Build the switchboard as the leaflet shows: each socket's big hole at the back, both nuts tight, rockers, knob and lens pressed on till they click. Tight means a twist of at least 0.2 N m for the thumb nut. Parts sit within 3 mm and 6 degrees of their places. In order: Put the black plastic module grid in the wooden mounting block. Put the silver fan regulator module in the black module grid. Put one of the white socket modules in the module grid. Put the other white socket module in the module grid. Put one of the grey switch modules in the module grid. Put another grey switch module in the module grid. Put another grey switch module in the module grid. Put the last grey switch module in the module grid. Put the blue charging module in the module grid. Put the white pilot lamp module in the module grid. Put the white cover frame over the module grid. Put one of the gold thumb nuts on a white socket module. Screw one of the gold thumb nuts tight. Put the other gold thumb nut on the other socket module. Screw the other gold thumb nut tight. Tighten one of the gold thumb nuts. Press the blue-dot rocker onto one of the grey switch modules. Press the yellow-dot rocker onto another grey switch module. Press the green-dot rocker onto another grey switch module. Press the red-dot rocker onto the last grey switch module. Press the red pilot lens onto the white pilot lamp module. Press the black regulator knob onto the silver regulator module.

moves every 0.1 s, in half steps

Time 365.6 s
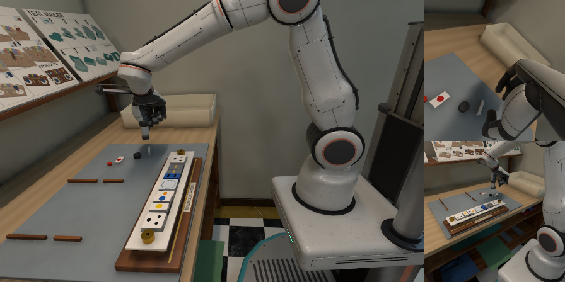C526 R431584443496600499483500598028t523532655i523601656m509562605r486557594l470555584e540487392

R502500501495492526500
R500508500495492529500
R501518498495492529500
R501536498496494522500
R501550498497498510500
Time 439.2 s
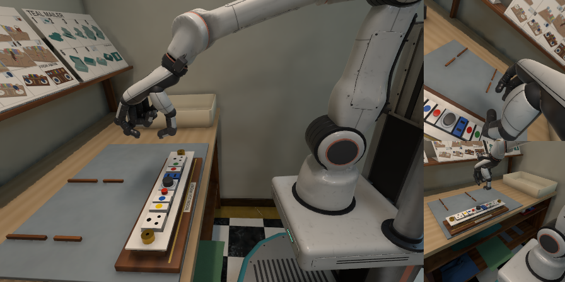C526 R450563390496600498400496507028t523532655i523601656m508561605r486557594l470555585e587482383

done
